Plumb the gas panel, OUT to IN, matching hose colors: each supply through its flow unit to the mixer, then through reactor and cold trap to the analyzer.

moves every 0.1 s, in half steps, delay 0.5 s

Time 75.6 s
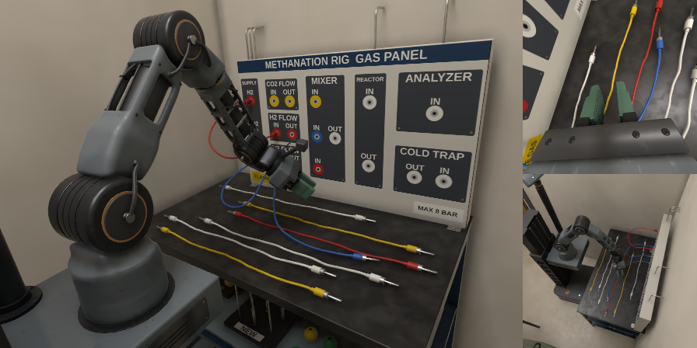C520 R523595448574566487475510404022e459496409

R497516470494510495500
hold
hold
hold
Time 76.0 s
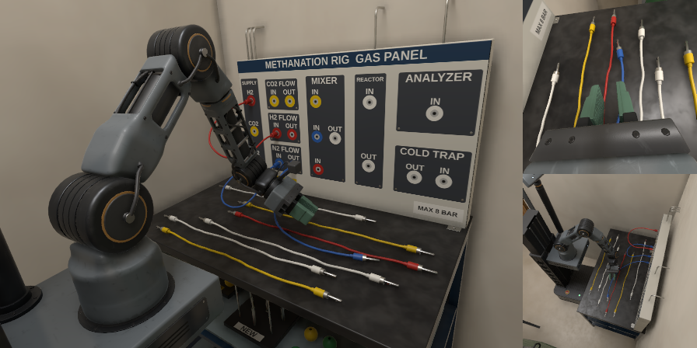C520 R521604431574556464455502411022e463502414

hold
R540510485500494503500
R581520468500490503500
R598524461502488501500
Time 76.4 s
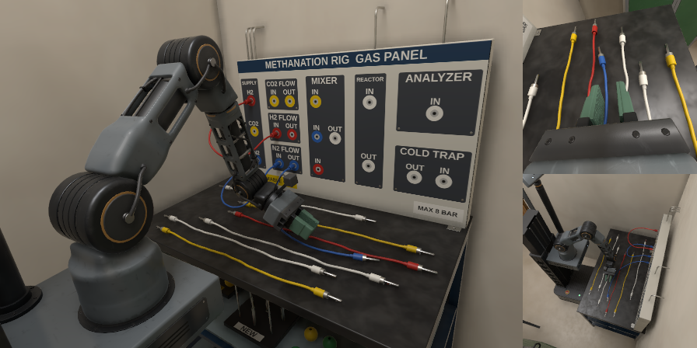C520 R520608424573551455448500415022e465505416

R591524466502488501500
R569528473502488501500
R545534479499490502500
R525534487
R512528495
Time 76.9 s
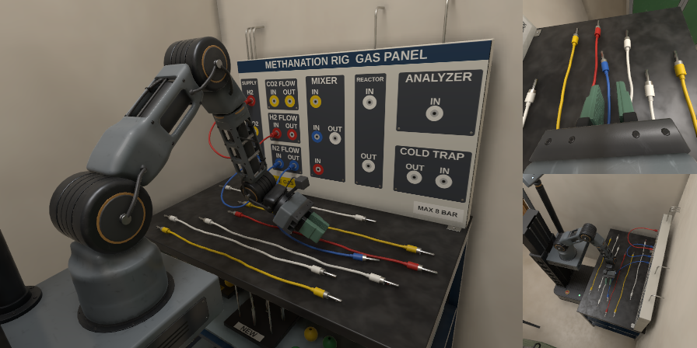C520 R529610421574552458451500413022e471507413

R505516497
hold
R500502500
hold
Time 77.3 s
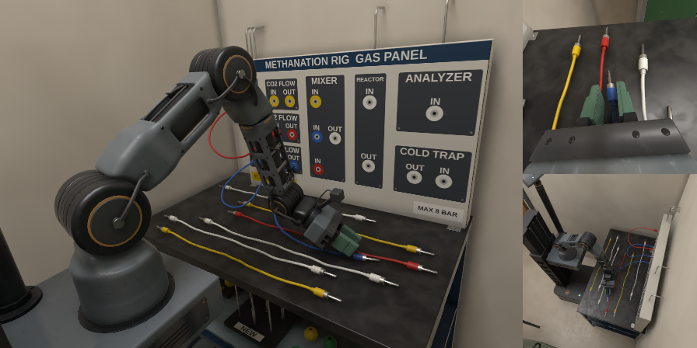C520 R544617414577553464458499409022e481512409

R500502500502500501478
hold
R500502500500500500500
hold
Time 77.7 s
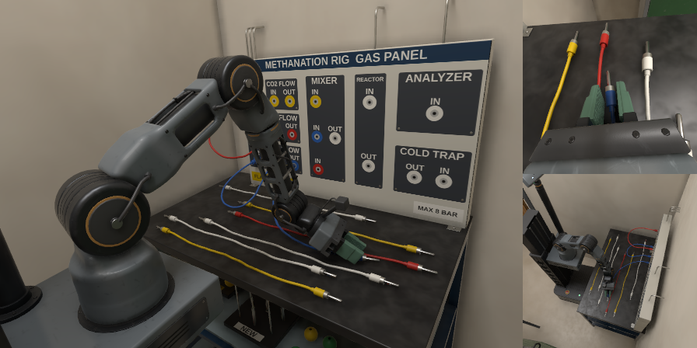C520 R546620414577553465459499409022e484515409

hold
hold
hold
hold
R500482503500498500500
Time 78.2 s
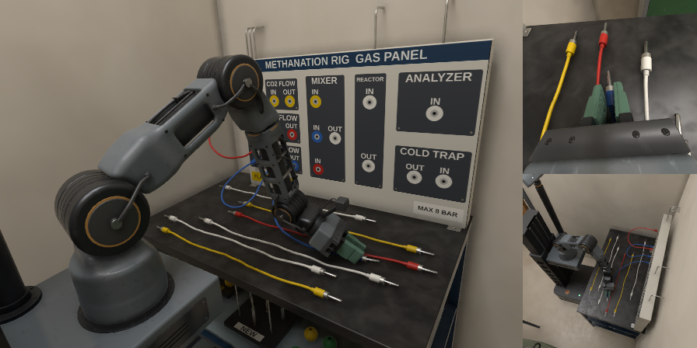C520 R546620413577553465458500409015e484515409

R498460506499494502500
R490442515494486500500
R485434527489478498500
R483432535484474497500
R480436538484470497500
R476440543484468497500
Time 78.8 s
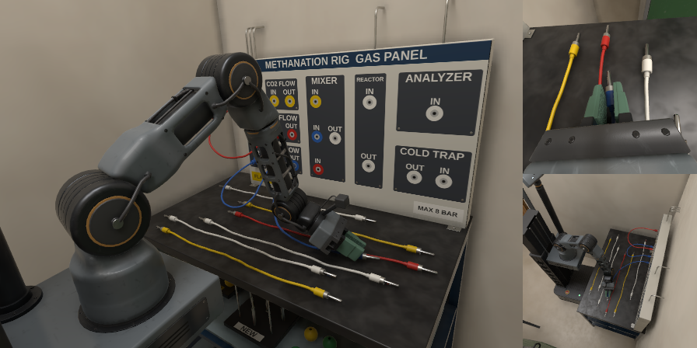C520 R546618414577553465460499409014e483514409

R473442549484470497500
R472448553484470497500
R471454557483468495500
R467458562483470495500
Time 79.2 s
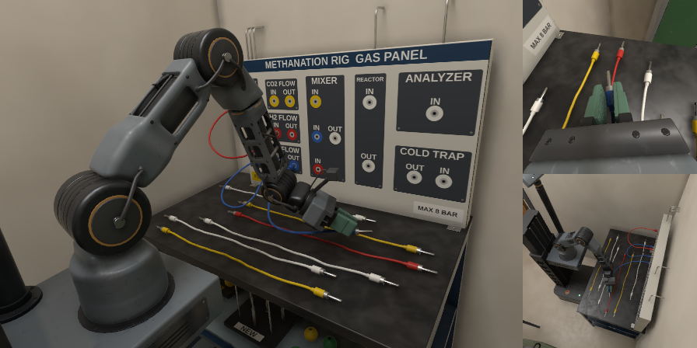C520 R542603420583549475476491403014e476504406

R465460565483470495500
R463464563483470495500
R465466565483470495500
R469468569484468494500
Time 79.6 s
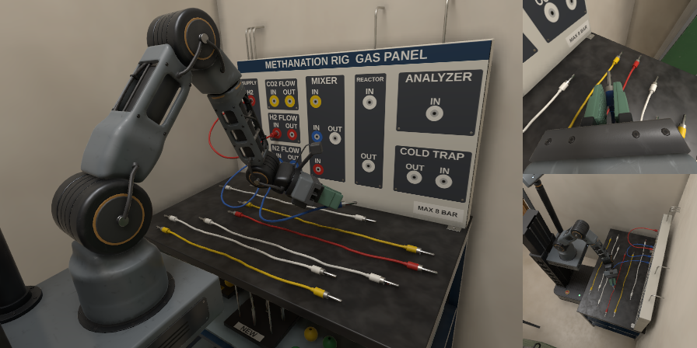C520 R536591431589545490499479402014e466496404

R475470568484468494500
R482472569483470495500
R486476570484470497500
R489478570484468497500
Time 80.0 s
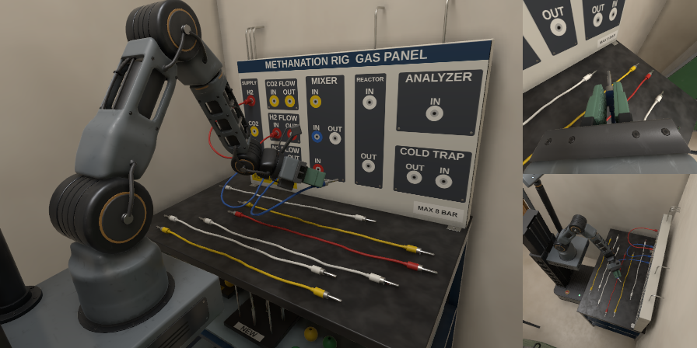C520 R529583445591541504520465408014e459492403

R492480570483468495500
R496480571483468495500
R499482571484470494500
R505482571487474494500
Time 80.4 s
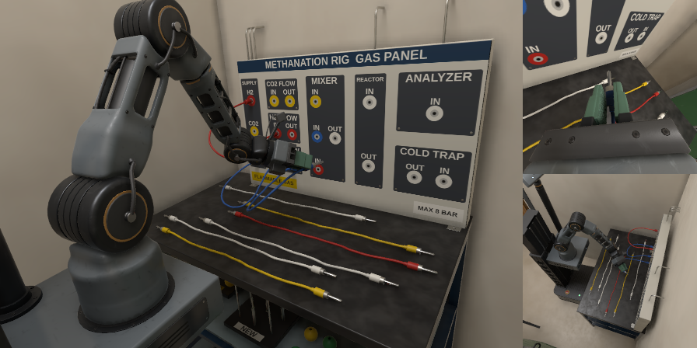C520 R523576461589540521539453421014e454490403

R509486566488478495500
R513490552493484496500
R515494534496492499500
R510496519498496499500
